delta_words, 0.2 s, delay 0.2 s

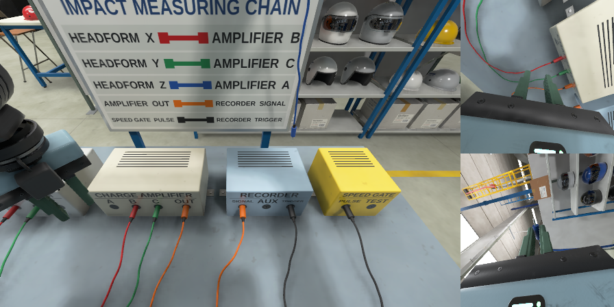R 146 -348 362, -1 -17 99, -1 99 17, 11. L -268 284 171, 0 100 0, 65 0 76, 29. Base. Head 0 44. Camera 467, 0 69 73, 100 0 0

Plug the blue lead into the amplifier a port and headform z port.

R right 0 close 11 L right 0 B484540499
